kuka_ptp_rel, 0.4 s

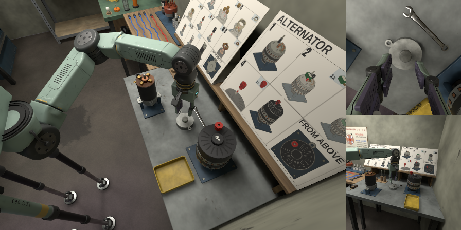R joints -49 106 83 97 73 95 91, 738 -8 97, 0 0 -100, 64 -77 0, 39. Torso joints 583. Base. Camera 562 -398 679, 17 54 -82, 93 -35 -4

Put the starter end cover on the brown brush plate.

PTP_REL {A1 0.64, A2 -1.39, A3 1.95, A4 0.70, A5 1.93, A6 -1.52, A7 -0.25}
